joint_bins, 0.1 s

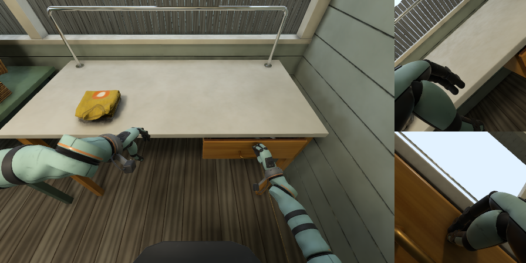R joints 5 17 -7 80 -10 28 13, 534 -252 774, 86 20 -47, 46 11 88, 0, tips 13 35 104, 18 42 105, 4 39 104. L joints 49 73 -51 144 55 -83 106, 415 164 952, 15 -19 -97, -98 11 -18, 52, tips 13 -7 105, 18 -72 105, 3 -72 105. Torso joints 243. Base. Head 0 43. Camera 138 1 1364, 64 0 -77, 0 -100 0

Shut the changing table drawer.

130 125 130 123 126 136 123 0 128 128 128 128 128 128 128 128 128 128 128 128 128 128 128 128 165 128 128 128 128 128 128 128 128 128 128 128 128 128 128 128
